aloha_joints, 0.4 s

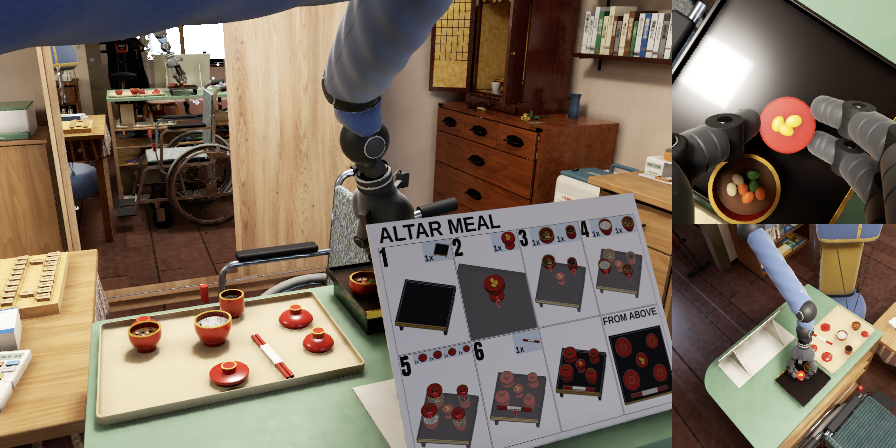R joints 103 28 -125 78 -54 -3 -117, 1018 -262 85, 36 -8 -93, -21 -98 0, 37, tips 0 -29 177, 15 30 178, -15 30 179. Torso joints 692. Base. Camera 117 -639 502, 83 46 -33, 48 -87 0
[1.795, 0.490, -2.173, 1.360, -0.948, -0.051, -2.033, 0.24, 0.000, -0.029, 0.177, 0.015, 0.030, 0.178, -0.015, 0.030, 0.179, 0.692, 0.000, 0.000, 0.000]

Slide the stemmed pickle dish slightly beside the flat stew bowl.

[1.797, 0.488, -2.172, 1.357, -0.950, -0.048, -2.034, 0.13, 0.000, -0.020, 0.174, 0.015, 0.024, 0.176, -0.015, 0.024, 0.177, 0.692, 0.000, 0.000, 0.000]
